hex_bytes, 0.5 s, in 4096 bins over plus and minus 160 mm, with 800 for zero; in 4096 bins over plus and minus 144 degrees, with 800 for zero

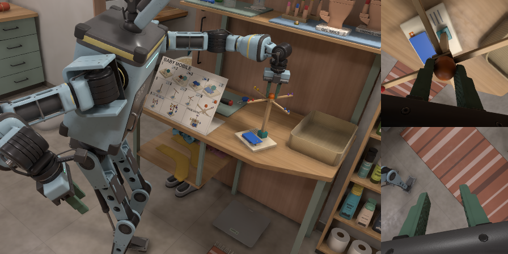R -223 615 600, 43 89 18, 40 0 -92, 42. L 433 647 1375, 0 100 0, 99 0 -17, 29. Base. Camera 900, 4 53 85, 100 -8 0

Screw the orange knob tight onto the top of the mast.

8008008008008008009DE8077FF8018007FF99EFF2800800800
